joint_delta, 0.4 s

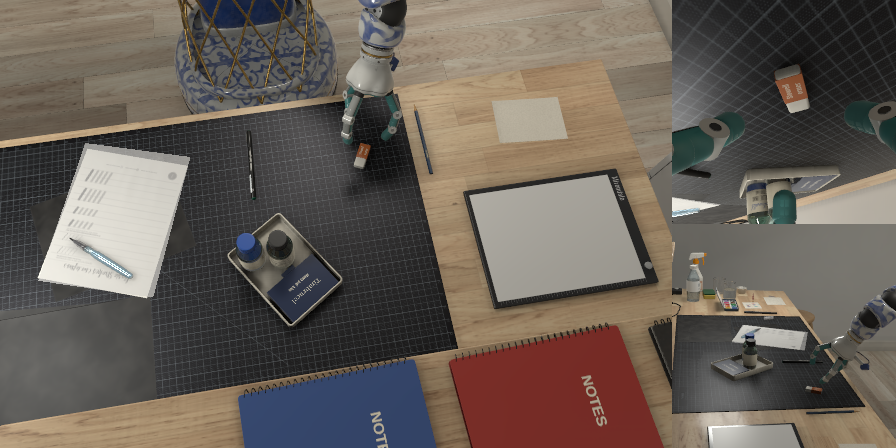R joints -4 12 -32 13 -77 -30 19, 739 210 817, 47 -24 -85, 86 34 38, 75, tips 0 -38 147, 46 26 147, -39 23 146. Torso joints 567. Camera 1312 61 1819, -35 6 -93, 16 99 1

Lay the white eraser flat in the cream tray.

R433496526518525497480501i500500500m500500500
